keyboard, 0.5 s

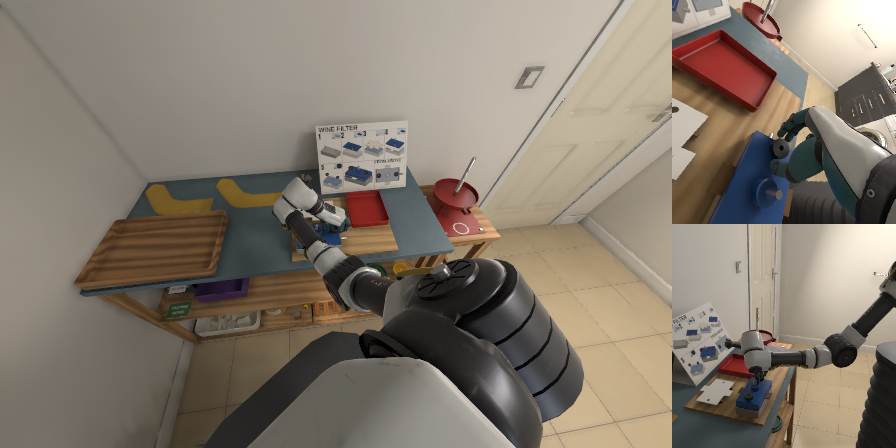R -7 643 520, 0 100 0, 100 0 6, 37, tips 15 21 124, 24 73 125, 7 73 125, -10 40 66, -22 40 59. Base. Head -41 50. Camera 1539, 0 77 64, 100 0 0

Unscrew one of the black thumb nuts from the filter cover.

> x26 thumb 1 17 -3 index -1 -12 -2 middle 0 -9 -2 ring 0 0 -3 little 1 0 -1
